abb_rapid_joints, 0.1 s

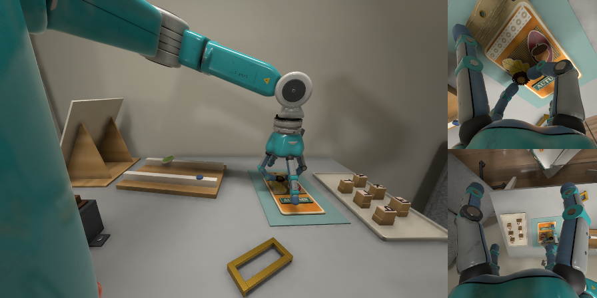R joints 103 33 -68 92 105 -97 -8, 418 -32 1057, 0 0 -100, 0 100 0, 126, tips 0 -73 123, 72 0 123, 0 72 123, -72 0 123. L joints 82 57 -91 97 -91 69 18, 484 257 833, 2 1 -100, 78 -62 1, 22, tips 0 18 111, 86 0 117, 0 -18 111, -84 0 118. Torso joints 409. Head 49 19. Camera 138 71 1043, 62 72 -33, 76 -65 0
T_ROB_R: MoveAbsJ [102.7,33.4,-68.5,92.3,104.8,-96.6,-8.1], vmax, fine, tool0;
T_ROB_R: g_MoveTo 126.1;
T_ROB_R: Set_thumb [0.0,-72.6,123.2];
T_ROB_R: Set_index [72.4,0.0,123.3];
T_ROB_R: Set_middle [0.0,72.4,123.3];
T_ROB_R: Set_ring [-72.4,0.0,123.3];
T_ROB_L: MoveAbsJ [81.5,57.4,-90.6,97.0,-90.8,69.3,17.6], vmax, fine, tool0;
T_ROB_L: g_MoveTo 22.2;
T_ROB_L: Set_thumb [0.0,17.9,110.7];
T_ROB_L: Set_index [85.7,0.0,117.0];
T_ROB_L: Set_middle [0.0,-17.7,111.1];
T_ROB_L: Set_ring [-83.9,0.0,117.5];
Set_torso [409.0];
Set_head [49.3,19.0];

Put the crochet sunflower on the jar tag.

T_ROB_L: MoveAbsJ [80.3,56.6,-91.1,96.3,-92.0,68.1,17.7], vmax, fine, tool0;
T_ROB_L: g_MoveTo 7.4;
T_ROB_L: Set_thumb [0.0,15.2,108.9];
T_ROB_L: Set_index [89.7,0.0,114.0];
T_ROB_L: Set_middle [0.0,-14.1,109.1];
T_ROB_L: Set_ring [-85.4,0.0,116.5];
